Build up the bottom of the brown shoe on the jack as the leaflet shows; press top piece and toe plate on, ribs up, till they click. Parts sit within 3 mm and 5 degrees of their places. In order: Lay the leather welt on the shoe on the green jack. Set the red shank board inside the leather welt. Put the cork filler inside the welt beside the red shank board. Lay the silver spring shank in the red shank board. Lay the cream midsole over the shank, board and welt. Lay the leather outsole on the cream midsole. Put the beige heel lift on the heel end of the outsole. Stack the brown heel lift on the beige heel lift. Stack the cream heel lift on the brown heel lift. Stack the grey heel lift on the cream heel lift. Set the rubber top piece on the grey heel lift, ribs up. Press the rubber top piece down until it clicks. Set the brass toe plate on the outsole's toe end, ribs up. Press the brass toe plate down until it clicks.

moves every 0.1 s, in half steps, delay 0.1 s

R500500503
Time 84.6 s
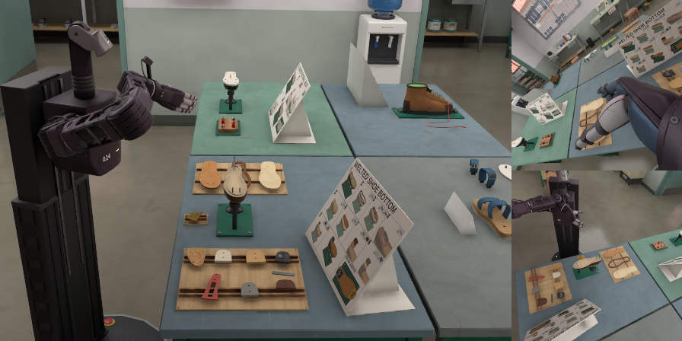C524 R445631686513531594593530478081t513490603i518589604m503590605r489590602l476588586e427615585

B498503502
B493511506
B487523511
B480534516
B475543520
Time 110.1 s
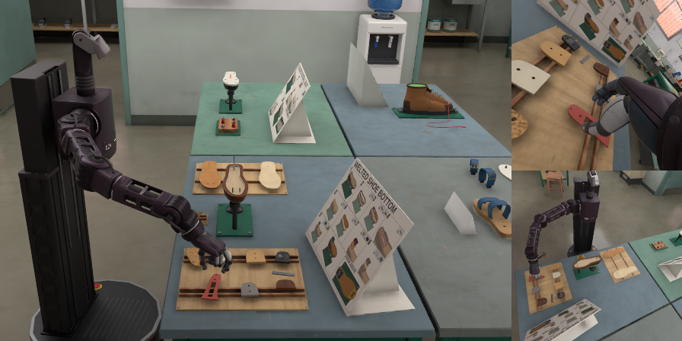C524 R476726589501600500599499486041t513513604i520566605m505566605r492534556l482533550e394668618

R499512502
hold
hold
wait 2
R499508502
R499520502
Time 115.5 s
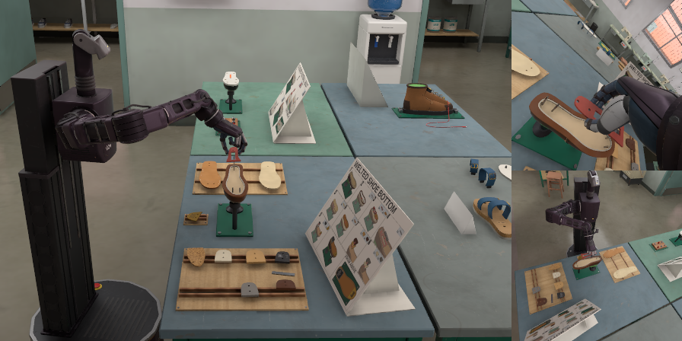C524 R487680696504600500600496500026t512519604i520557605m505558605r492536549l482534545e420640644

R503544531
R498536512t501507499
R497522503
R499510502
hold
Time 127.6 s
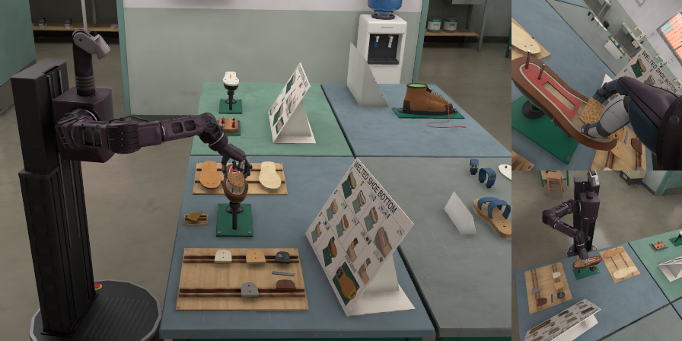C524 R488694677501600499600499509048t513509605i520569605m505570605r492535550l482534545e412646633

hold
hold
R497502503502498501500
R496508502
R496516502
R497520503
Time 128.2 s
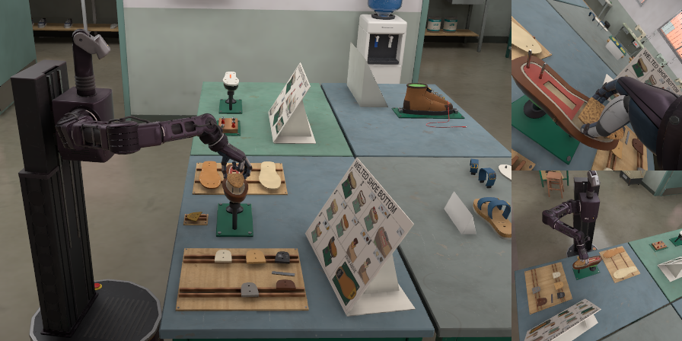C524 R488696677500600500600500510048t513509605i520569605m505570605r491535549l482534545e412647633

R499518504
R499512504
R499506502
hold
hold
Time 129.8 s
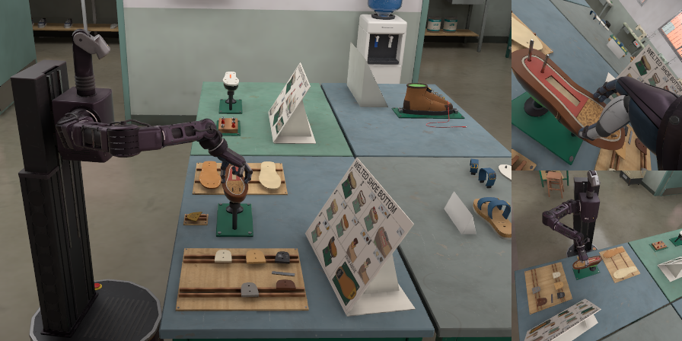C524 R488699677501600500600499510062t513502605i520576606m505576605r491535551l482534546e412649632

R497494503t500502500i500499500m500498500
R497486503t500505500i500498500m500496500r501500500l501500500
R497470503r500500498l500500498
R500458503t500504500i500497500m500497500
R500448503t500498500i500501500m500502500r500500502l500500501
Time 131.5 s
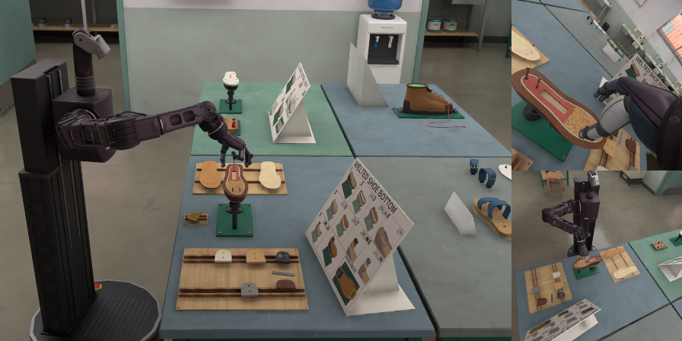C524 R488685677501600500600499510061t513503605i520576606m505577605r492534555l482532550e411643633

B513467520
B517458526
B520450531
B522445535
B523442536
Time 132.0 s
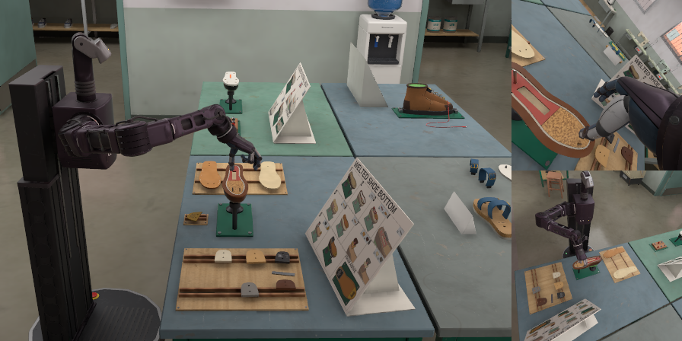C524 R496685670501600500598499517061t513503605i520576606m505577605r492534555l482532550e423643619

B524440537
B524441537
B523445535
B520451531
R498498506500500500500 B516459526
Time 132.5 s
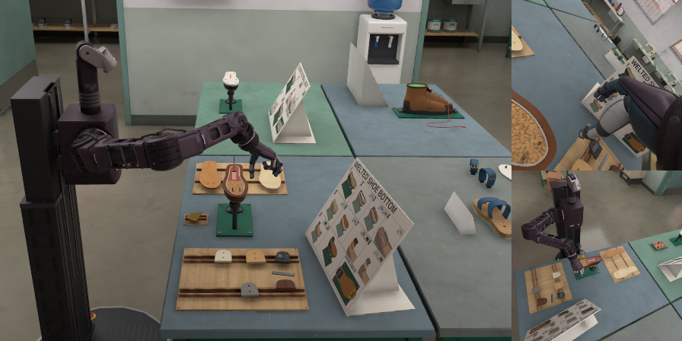C524 R512685658500600500595500530061t513503605i520576606m505577605r492534555l482532550e446643599

B512468520
B508480512
B504491506
hold
hold
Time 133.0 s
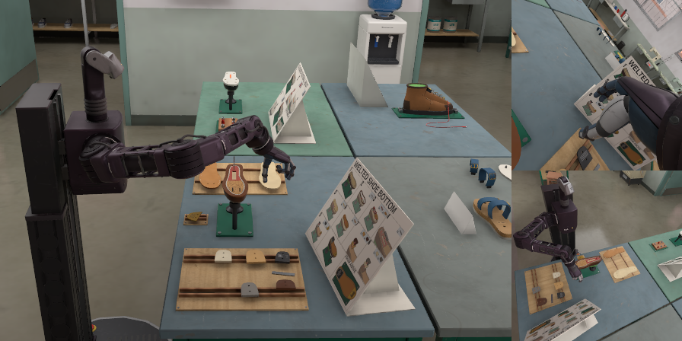C524 R520685653500600501593500536061t513503605i520576606m505577605r492534555l482532550e458643590

hold
hold
hold
hold
hold
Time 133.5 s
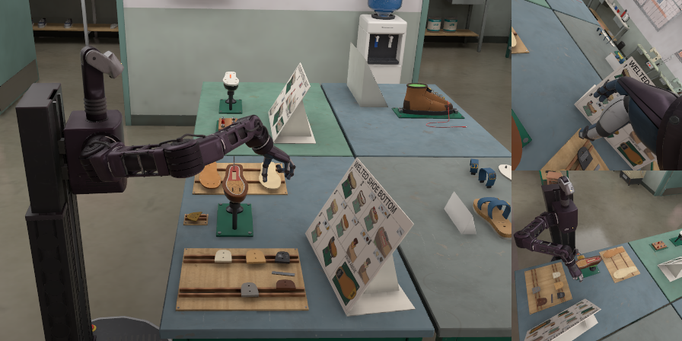C524 R520685653500600501593500536061t513503605i520576606m505577605r492534555l482532550e458643590

Rt503501500i500502500
Rt524514500i500509498m500507500r500499503l501500501
Rt543536490i502528490m500518500r499503524l501499509
Rt544556475i502536482m499539491r496534545l495515532
Rt520565462i502529483m498543482r494579529l486551533
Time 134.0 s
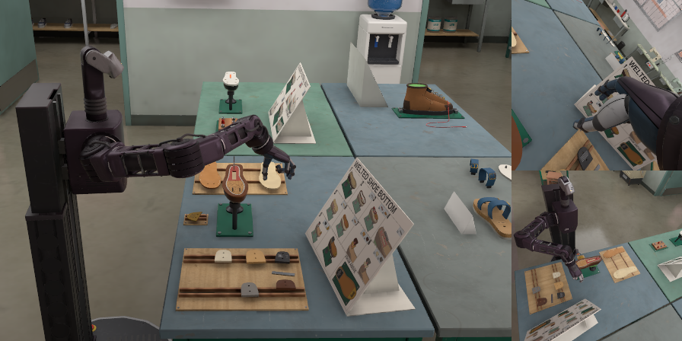C524 R520685654500600501593500536058t536515605i520587603m505584606r492532561l483532552e458643590

Rt494553466i501515488m498531482r495583503l482568513
Rt485531479i500506494r497555483l488553494
Rt490511493m500500499r500512493l495521490
Rt495498503i495486512m500481513r500495504l498505495
Rt495485509i492458523m500443516r502463515l501487507
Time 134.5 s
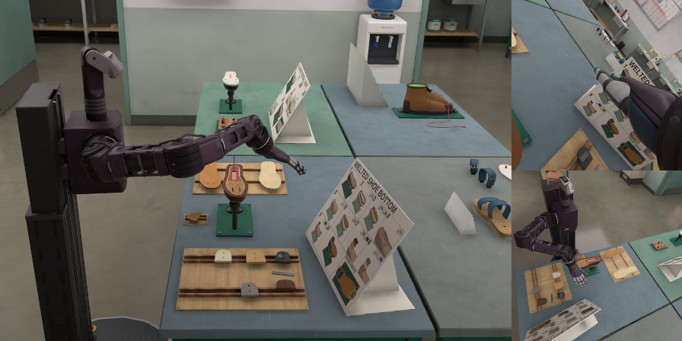C524 R520685654500600501593500536025t551584564i522617585m503626588r485617586l466598577e458643590

Rt487473510i492434520m501419488r504429498l509454507
Rt477464503i497438508m502432464r505428468l515437484
Rt475467495m502466462r505455456l513451467
Rt483478495m501492481r502487468l509480467
Ri500494498m500498494l503497486
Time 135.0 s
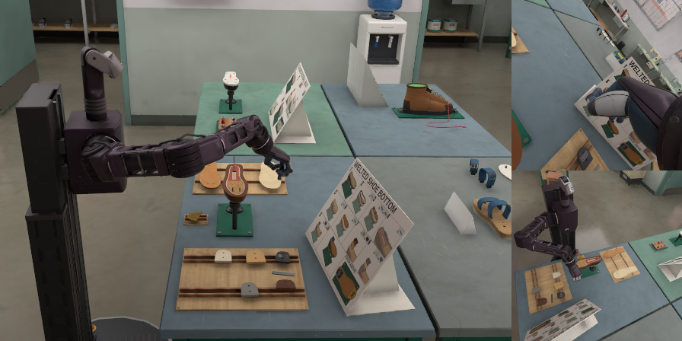C524 R520685654500600501593500536000t528550572i514546606m505538571r491535568l478535567e458643590

Ri500497499m500500496r500500496l501500495
R498492496500500497500t499498499i499500500l500500498
R501478483501498493500t497498498i500501501
R507476467502496486500i500500501
R510496451502494476500t498499499i500498499
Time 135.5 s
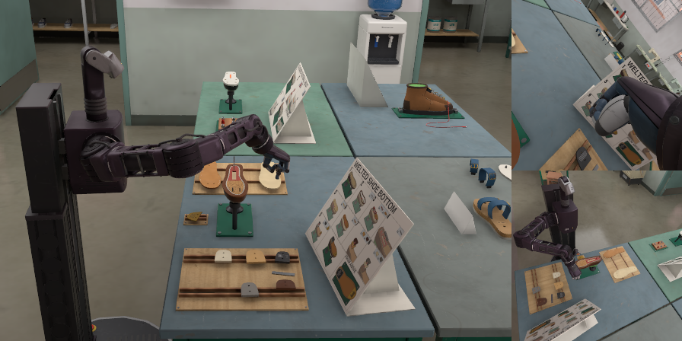C524 R520683652502600501593498537000t519538568i514542605m505537563r492534556l481532551e457643589

R512522439502494467500
R513542432501494462500i500499500
R514554431497492463500i500498500
R516568425493490471500i500499500
R520576417490490481500i500501500e464538462
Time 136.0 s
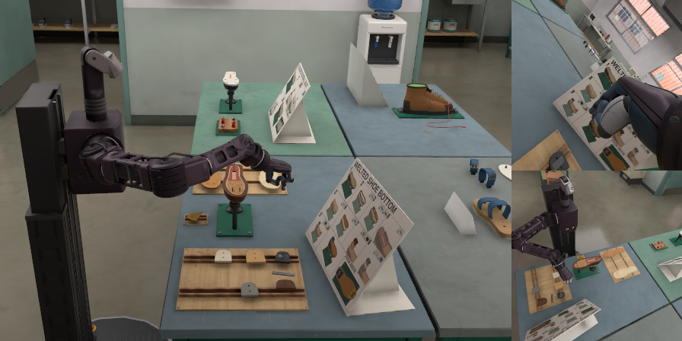C524 R525690636530595502586472542000t517537567i515539604m505537563r492534555l481532550e447654573

R524582413489490491500
R523582414493490499500i500501500
R523580420501488508500
R521576426510486513500i500501501e498530496
R521568434518486510500
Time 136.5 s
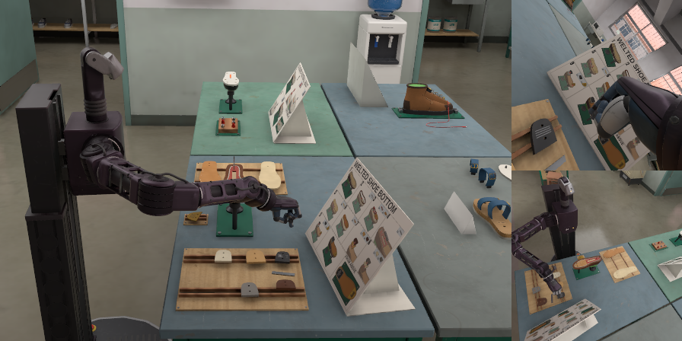C524 R532710615532595501581472552000t517537567i515538604m505537563r492534555l481532550e443661569

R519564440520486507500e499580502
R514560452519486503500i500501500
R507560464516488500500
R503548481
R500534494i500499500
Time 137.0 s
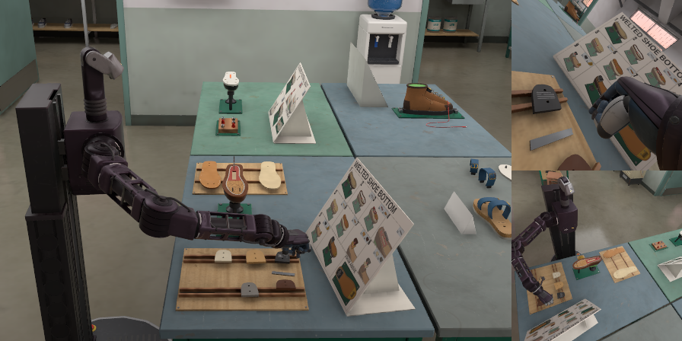C524 R535724604526595518577468555000t517537567i515539604m505537563r492534555l481532550e444675570

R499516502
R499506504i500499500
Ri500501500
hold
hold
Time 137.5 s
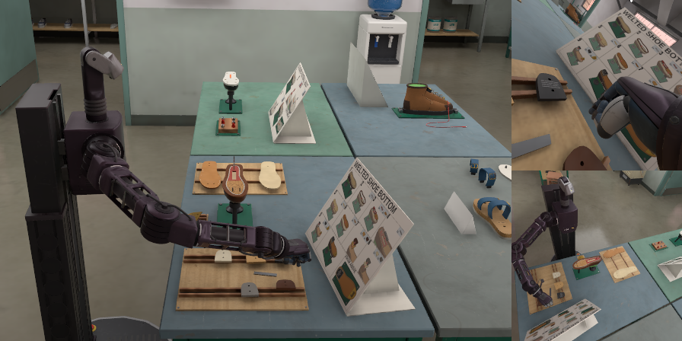C524 R536729603527595519576467556000t517537567i515539604m505537563r492534555l481532550e444679572

Ri499501500
hold
R496488502499496502500
R493476502497490503500i499504501
R489468501496484505500
R485470503495478506500
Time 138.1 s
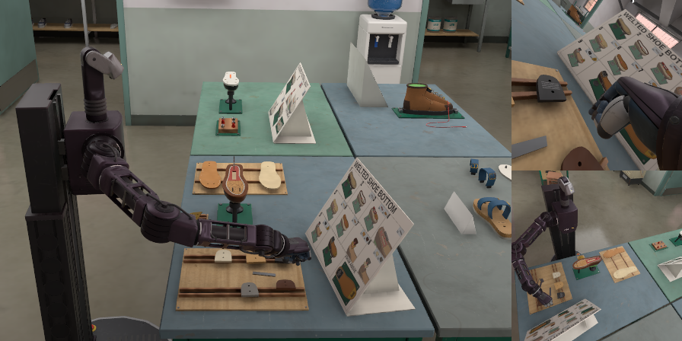C524 R535728603525595519575469558000t517537568i515538604m505537563r492534555l481532550e444678571

R477474502494472508500i500501501
R471476504492468509500
R466478503489466509500
R463482503489464509500i500501500
R461488503488464508500
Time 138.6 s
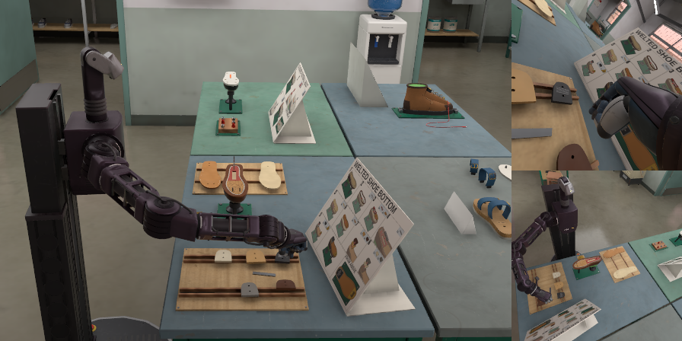C524 R528721603514598517559478578000t517537567i515539604m505537563r492534555l481532550e446675572

R461490503489466507500
R459492502489466507500i500499500
R459494502489466507500e504484501
R461500503488466505500i500499500
R464508506486466504500i500501500
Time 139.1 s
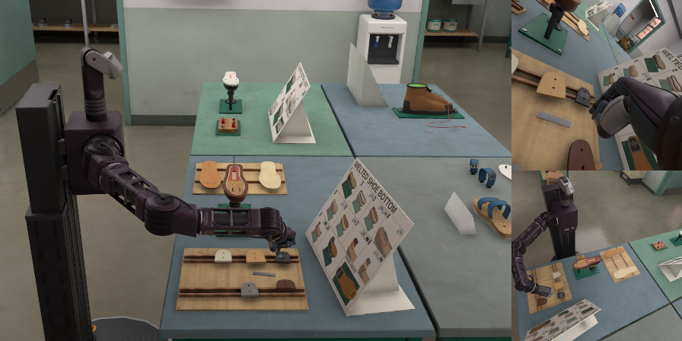C524 R520720603505599512537487592000t517537567i515540604m505537563r492534555l481532550e446673572

R471520504489472504500
R482530503492478504500
R490536502495486503500i500501501
R496532502
R497520503
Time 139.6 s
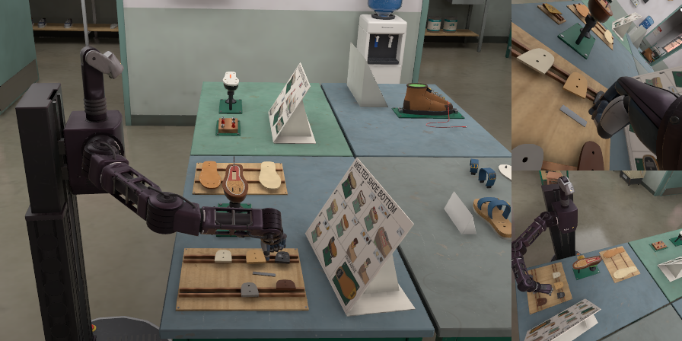C524 R514726603500600504516496599000t517537567i515539604m505537563r492534555l481532550e448674574

hold
Ri499501500
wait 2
Rt500500501
Rt500501507i499509503
Rt498491527i498522504
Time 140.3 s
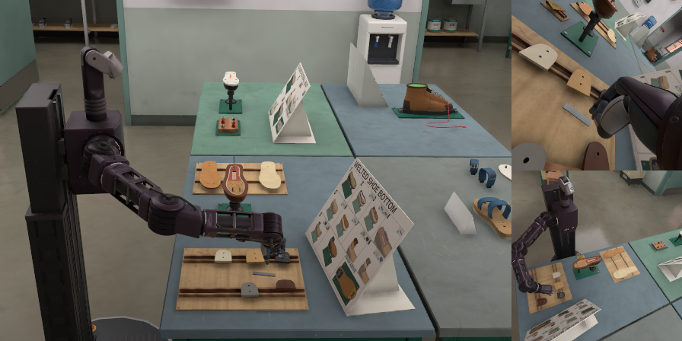C524 R514728603500600504516496599000t517537568i514540604m505537563r492534555l481532550e448674574

Rt496469536i498539501
Rt496455527i500538497l501500500
Rt497461511i500527496
Rt499481501
Rt500492499i500507498
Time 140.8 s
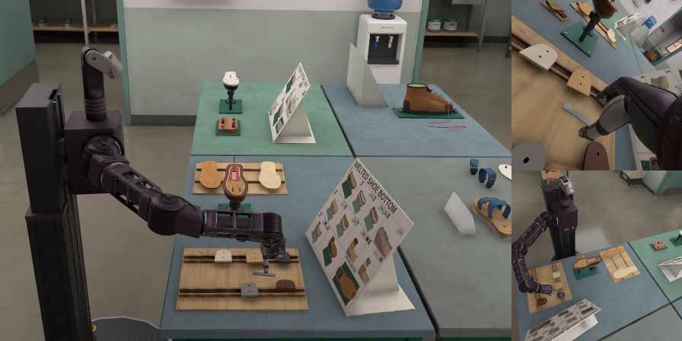C524 R514728603500600504516496599053t513494605i513584606m505537563r492534555l482532550e448674574

Rt500497499
Rt500497499i500502499
R499500502t500506500i500494501
R499504502t500512497i500488494
R499508502t500515491i500488491
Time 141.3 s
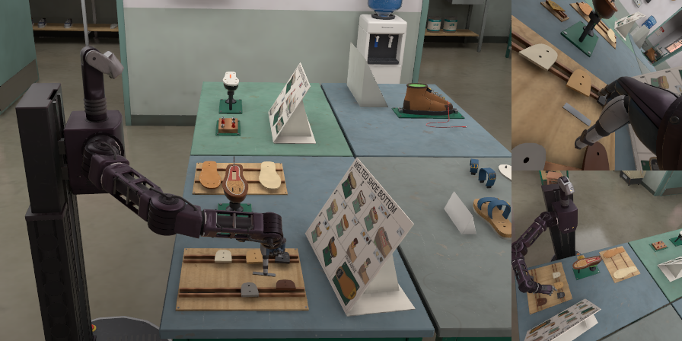C524 R514728603500600503516497599054t513494604i513583606m505537563r492534555l482532550e448674574

R499510502t500513487i500491488
R499508502t500510489i500492490
R499508502t501510494i501490494
R499508502t501511498i501490497
R499510502t500505499i501495499
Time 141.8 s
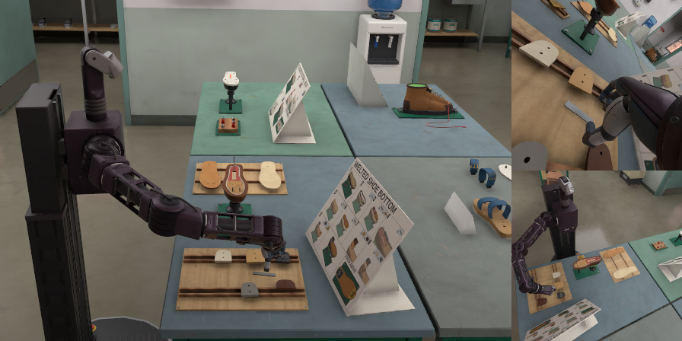C524 R514730603500600504516496599025t514514591i513565592m505537563r492534555l482532550e448676575

R499508502t500502500i501495500
R499508502
R497508500i500497500
Rt500502500
Rt500504500
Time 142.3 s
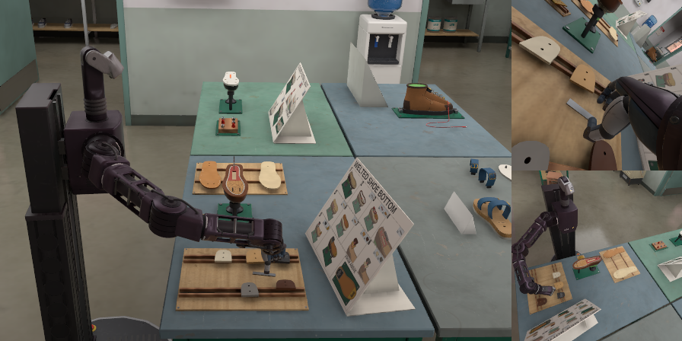C524 R514733603500600504516496599018t514517591i514559591m505537563r492534555l482532550e448677575

Rt500502499i500497499m500500499r500500499l500501499
Rt500499500i500499500r500500499
Rt500501500i500499500r500499500
Rt500501500i500501500m500500501r500500501
Ri500501500m500500501
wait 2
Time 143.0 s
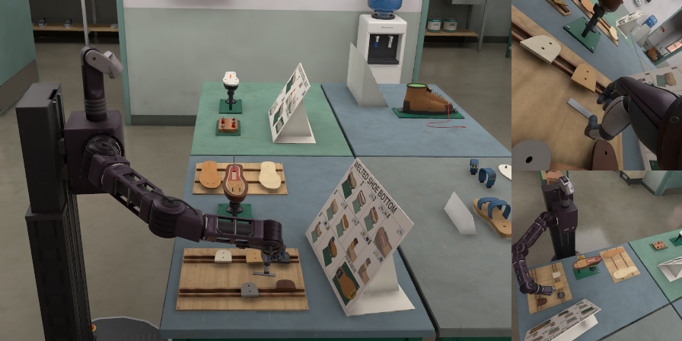C524 R514733603500600503516496599014t514521590i514558591m505536563r492534556l482533550e448677575

R497506503
R496518502
R496528502
R497530503
R497524503
R499516502
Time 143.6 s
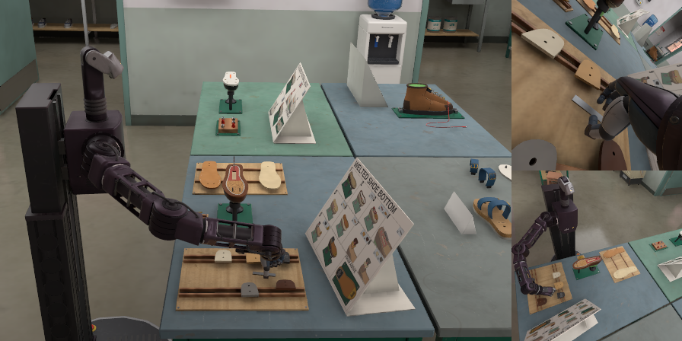C524 R513738603500600504516496599014t514521590i514558591m505536563r492534556l482533550e448679576

R499508502
hold
hold
Rt501504501i501496501
R499500502
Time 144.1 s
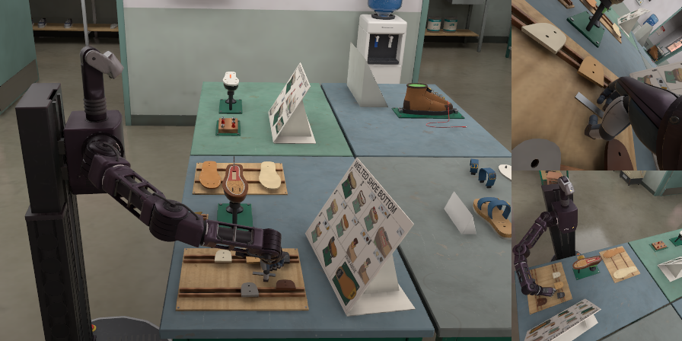C524 R513740603500600503516497599014t514521590i514558591m505536563r492534556l482533550e449680576

Ri500495500
Rt500503500i500495500
Ri500495500
Rt500502500i500495500
Rt500496500i501495500
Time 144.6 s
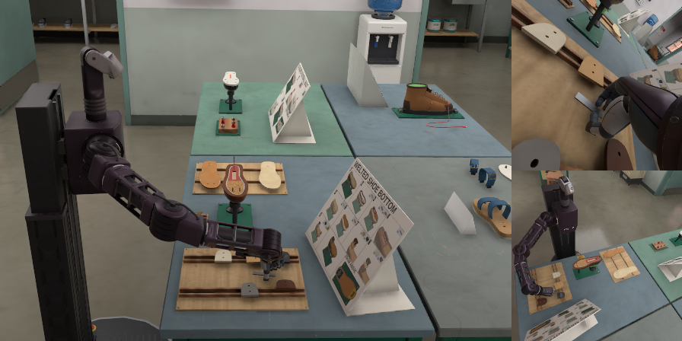C524 R513740603500600504516496599005t514526590i515551592m505536563r492534556l482533550e449680576

Rt500496500i501495500
Ri501495500
Ri500496500
Rt500501500i500499499
R497496500t500504499i500498498m500500498r500500498l501500499
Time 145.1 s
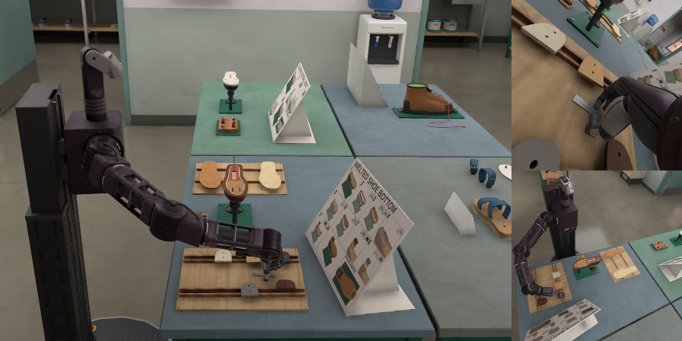C524 R513740603500600504516496599005t514523590i516544591m505536563r492534556l482533550e449680576

R499488502t500505499m500500497l501500498
R499474502i501497498r500500497
R497456503498502499500i501495498m500500497l500500498
R496436507498506496500m500500497r500500498l500500498e484464476
R493418515498514493500r500500498
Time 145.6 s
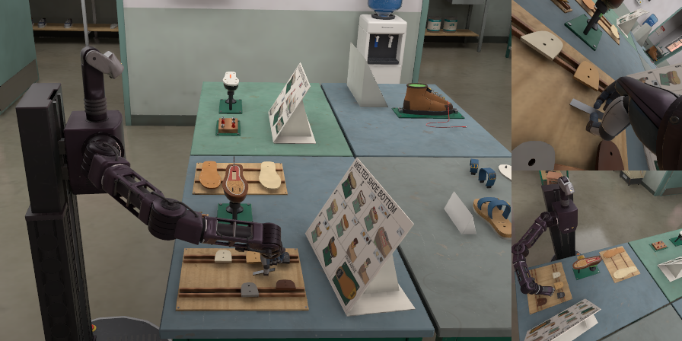C524 R513732603501600503518497598003t514525591i516546592m505537558r492534552l482533547e447676574

R490410528499522489500m500500497r500500498l500500498
R485416537499528483500
R481426547498530480500m500500498r500501498l500501498
R479436556498532477500
R478442563502532476500
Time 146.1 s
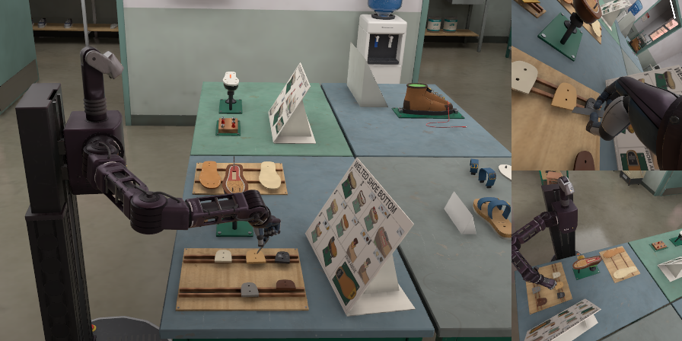C524 R511715610514599499536496593003t514525591i516545592m505537555r492534550l482534544e438669566

R477448567507532477500
R475450573511532481500m500501499r500501499
R474454580513532485500
R473456587516534490500
R473460590517534496500
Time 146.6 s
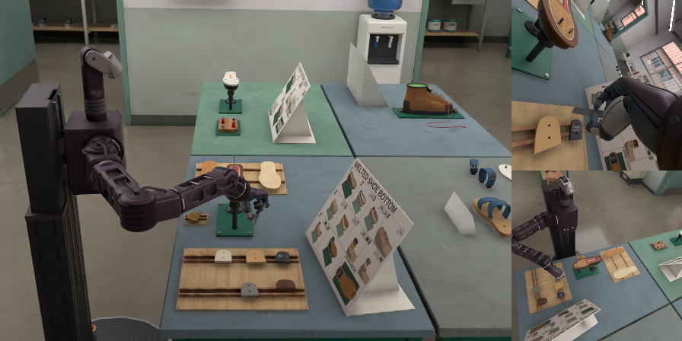C524 R506702627530595499558482579004t514525591i516545592m505537554r492535549l482534544e433665562

R473462590518536500500e542492528
R473466590520536501500e551492533
R474468593520536504500
R472472595520534507500
R474474593517534511500
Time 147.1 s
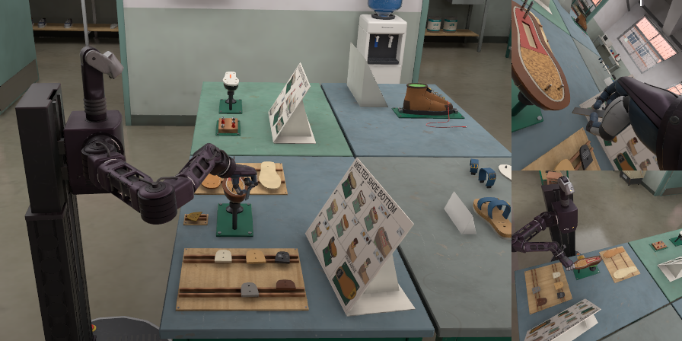C524 R499694650530595505579472555004t514525591i516545592m505538554r492535549l482534544e443664569

R476478590513534516500e575470582
R476480590510532519500t501505498i501495498e570446593
R478484588505532522500i500497499e559416600
R476488587501532524500t500504501i499501502m500499509r500499507l500498506e545392611
R477494586498534521500t500504502e529382621
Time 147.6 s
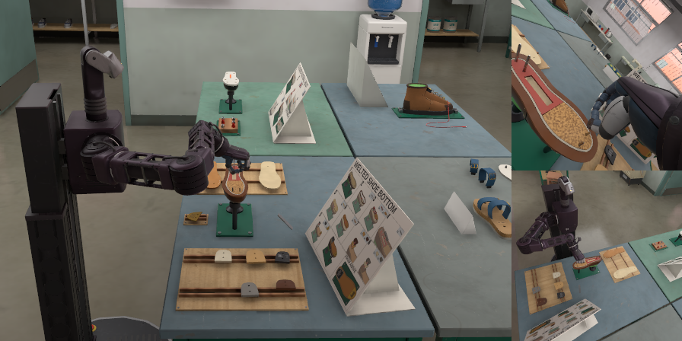C524 R493689671517598507594482529000t515530589i517540590m505537554r492535549l482534544e461654590

R477506583494532519500t500504501r500499506e518402625
R477522580494530516500t500505500e512430628
R481538565495524512500t500501499e506460607
R488550542498518506500t500502498i500497498m500500499r500500499l501501499e504480579
R493548520497510503500t501502498i501497498m500500497r500500498l501501498e501492551
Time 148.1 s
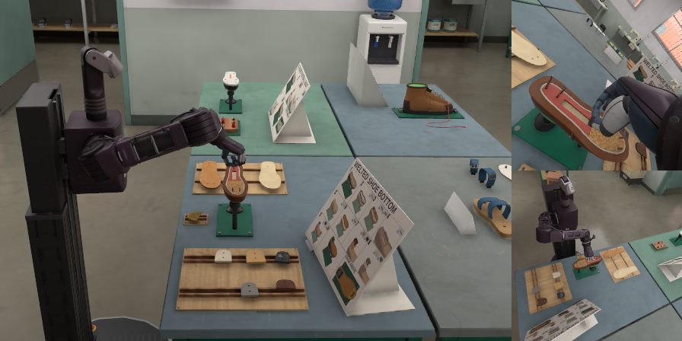C524 R488696690504600500600496504000t514533590i516543592m505536562r492534556l482533550e465633623

R496536507r500500497e501496527
R497522503m500500497l500500498e499498510
Rm500500498r500500498l500500498
Rm500500498r500501498
hold
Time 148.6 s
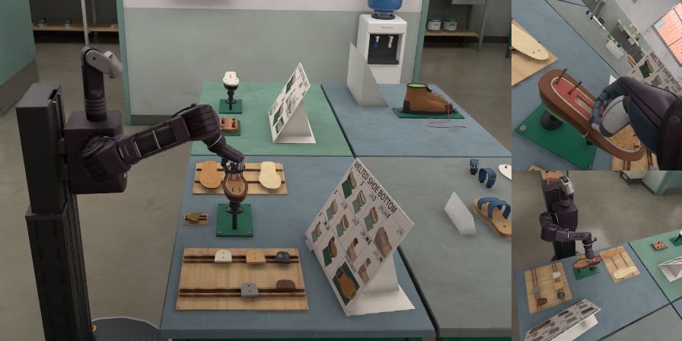C524 R487701691503600500600497502000t515533590i517542591m505537558r492535551l482533546e465633627

hold
hold
R497484500t500500502i500500502e492478501
R500468500500496500500t499488511i497514511m500500502r499500502l500500501e481462497
R508450494496488499500t497473514i496529514m500500504l500500503e483466480
R519444484493482499500t499469511i496536510m500500504e484478463
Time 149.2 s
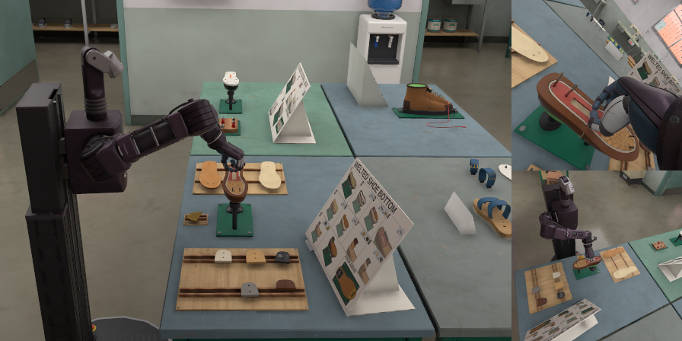C524 R488696690503600499600497506011t514522600i514555602m505536559r491535553l482533547e463628626

R532452472490472499500t499476504i498526503m500500503r500500502l500499502e487488450
R544470464487466500500t500487501l500500501
R548488459487462497500l500500501
R549500458485460496500t500498500r500499501
R549510458485460496500
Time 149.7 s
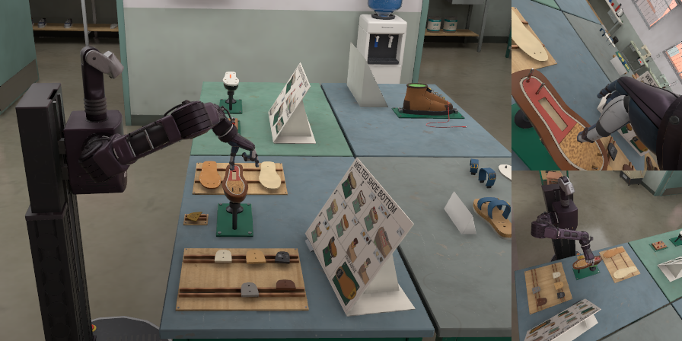C524 R498690681506599490594497533049t513497605i512581605m505536562r491534555l482533550e461628613

R550512459487460494500
R548516459487462494500
R545520459488462492500e497520463
R544522461488460492500
R545524459489460491500
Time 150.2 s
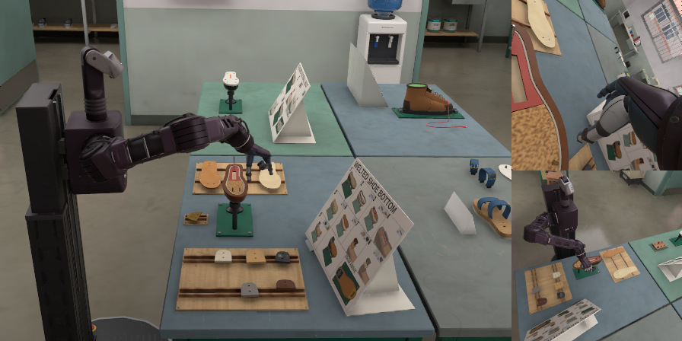C524 R509693672515598484580498560049t513497605i512581605m505536562r491534555l482533550e461632605

R545524459489460491500
R545524459491462489500
R544526461489460488500
R544528461490460487500
R544532461492460488500
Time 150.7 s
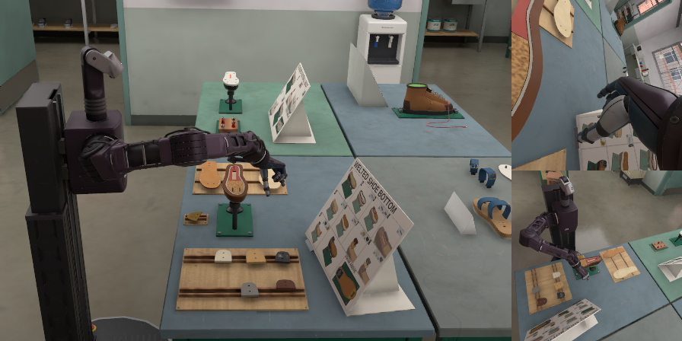C524 R522700661530594483553499585049t513497605i512581605m505536562r491534555l482533550e461641596

R542532460493462486500
R541534461493460486500
R539536463494460485500
R538538464496460486500
R538542464496460486500
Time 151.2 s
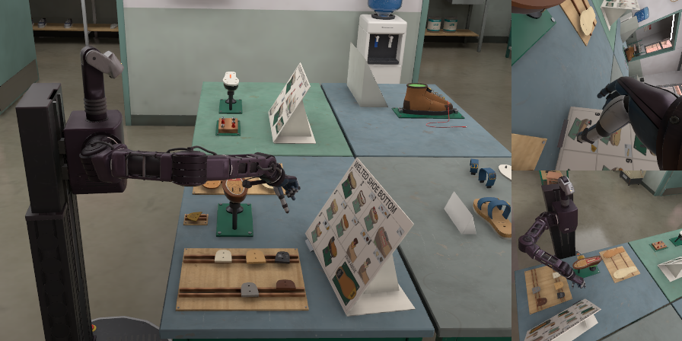C524 R532708652543590490526499597049t513497605i512581605m505536562r491534555l482533550e461651592

R535546464497460485500
R533550467497460485500
R526556472497464485500
R524562478499466486500
R514566486499474489500
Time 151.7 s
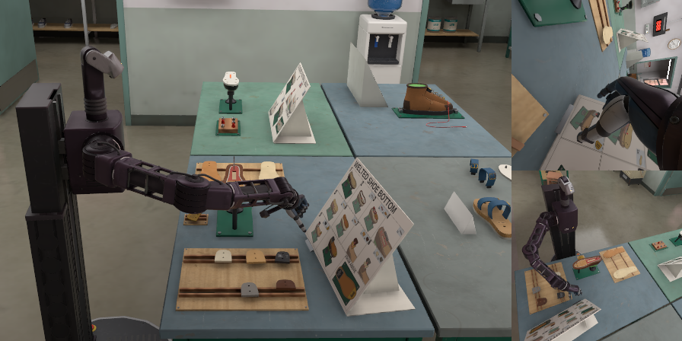C524 R542722644554584506491499600049t513497605i512581605m505536562r491534555l482533550e463673594

R506562492499482492500
R501548498
R500530500e499514510
R499514502
hold
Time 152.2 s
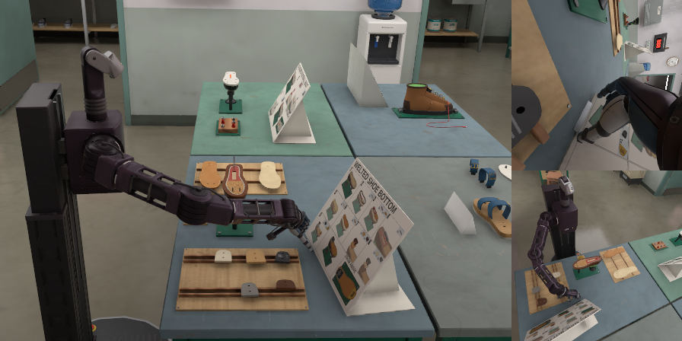C524 R543732643556582510483500599049t513497605i512581605m505536562r491534555l482533550e463680597

hold
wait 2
R500504503t500496500i501504500
R505512504
R506518505i500503500
R509518505
